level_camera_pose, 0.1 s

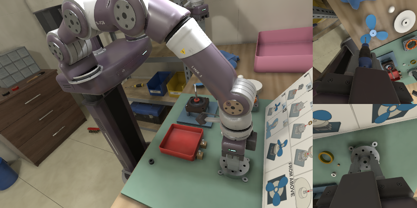R 118 453 292, 1 100 0, -46 0 -89, 28. L 144 240 808, 0 100 0, 41 0 -91, 29. Base. Camera 497, -14 57 81, 97 24 0
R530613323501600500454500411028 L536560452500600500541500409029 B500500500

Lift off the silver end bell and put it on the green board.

R529614323501600500454501411039 L536560452500600500541500409000
